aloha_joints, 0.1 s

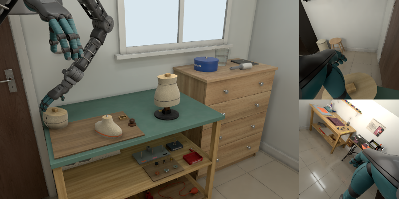R joints 14 26 -12 136 14 -109 40, 456 -232 553, 2 7 -100, 97 -25 0, 96, tips 15 -12 123, 21 106 124, 4 106 125, -13 107 122. L joints -8 54 -90 102 -120 21 130, -135 159 144, -45 4 -89, 9 100 0, 96, tips 15 23 117, 21 -117 117, 4 -118 119, -13 -118 115. Torso joints 688. Base. Camera 896 -635 649, -42 82 -38, 89 45 -1
[-0.134, 0.944, -1.575, 1.773, -2.096, 0.365, 2.263, 1.00, 0.015, 0.023, 0.117, 0.021, -0.117, 0.117, 0.004, -0.118, 0.119, -0.013, -0.118, 0.115, 0.244, 0.454, -0.208, 2.380, 0.240, -1.898, 0.702, 1.00, 0.015, -0.012, 0.123, 0.021, 0.106, 0.124, 0.004, 0.106, 0.125, -0.013, 0.107, 0.122, 0.688, 0.000, 0.000, 0.000]

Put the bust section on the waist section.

[-0.098, 0.894, -1.613, 1.680, -1.957, 0.336, 2.141, 1.00, 0.015, 0.024, 0.116, 0.021, -0.117, 0.117, 0.004, -0.117, 0.118, -0.013, -0.118, 0.115, 0.244, 0.454, -0.208, 2.381, 0.240, -1.898, 0.702, 1.00, 0.015, -0.012, 0.123, 0.021, 0.106, 0.124, 0.004, 0.106, 0.125, -0.013, 0.107, 0.122, 0.688, 0.000, 0.000, 0.000]
